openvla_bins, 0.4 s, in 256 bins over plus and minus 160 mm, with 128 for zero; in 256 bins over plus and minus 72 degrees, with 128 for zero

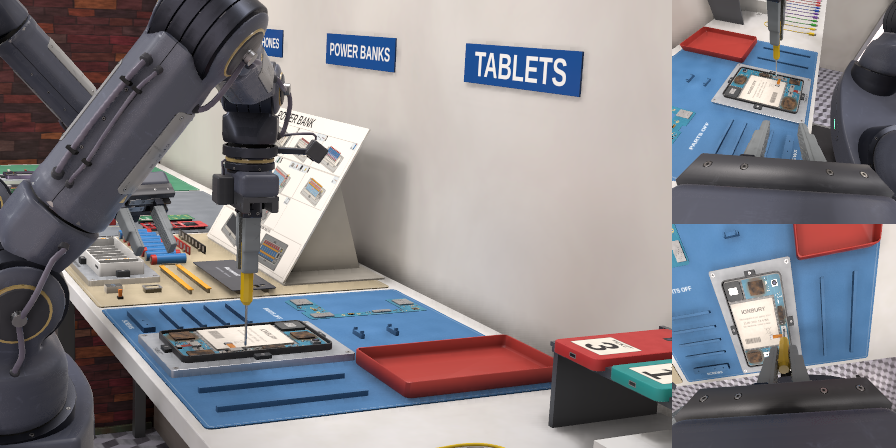R -114 49 1445, -4 98 18, 34 18 -92, 15. L -261 29 1605, 42 75 -51, -82 7 -56, 40. Base. Camera 1301, 4 -98 -18

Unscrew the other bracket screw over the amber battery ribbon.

128 128 128 124 217 144 0 128 128 128 128 128 128 92 128 128 128
